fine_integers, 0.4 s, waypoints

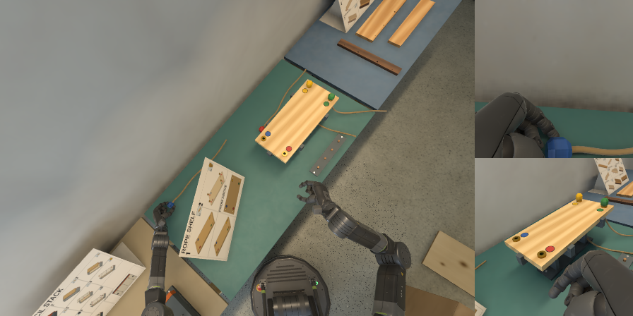R 541 -74 1127, 23 63 -74, 94 -35 0, 15, tips 15 26 124, 15 67 126, 7 44 74, -10 40 66, -21 39 59. L 590 568 879, 62 -41 -67, -56 -83 0, 15, tips 15 -25 125, 15 -67 126, 7 -43 74, -10 -40 66, -22 -39 60. Base. Camera 358 63 2162, 33 9 -94, -9 -99 -13
54124,-7446,112685,-21374,-14833,-8232,1493,1496,2575,12444,1527,6740,12557,667,4397,7444,-1004,4006,6642,-2120,3924,5946,59004,56752,87950,25582,-7751,11360,1549,1485,-2460,12495,1496,-6710,12607,658,-4309,7385,-1011,-4014,6581,-2153,-3888,5957,0,0,0

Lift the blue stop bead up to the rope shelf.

54170,-7473,112595,-21376,-14833,-8224,1543,1512,2594,12458,1521,6717,12556,659,4325,7364,-1013,4021,6581,-2058,3846,5893,59346,56436,91942,25585,-7754,11348,49,1590,-3972,12077,1710,-5175,12182,661,-4318,6958,-1008,-4011,6150,-2029,-3941,5553,8,43,3
